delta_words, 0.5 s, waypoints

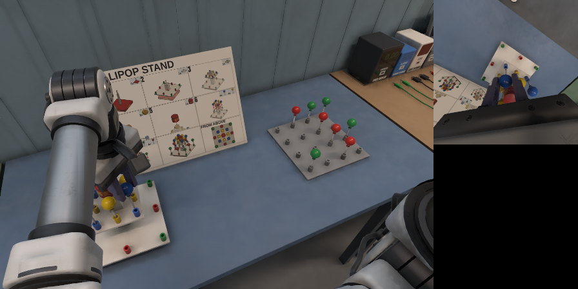R -186 437 308, 0 100 1, -41 1 -91, 27. Base. Camera 636, -1 72 70, 100 2 0

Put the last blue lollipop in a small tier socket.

R left 1 down 23 near 1 tipaway 1 tipright 1 close 3 B500500500
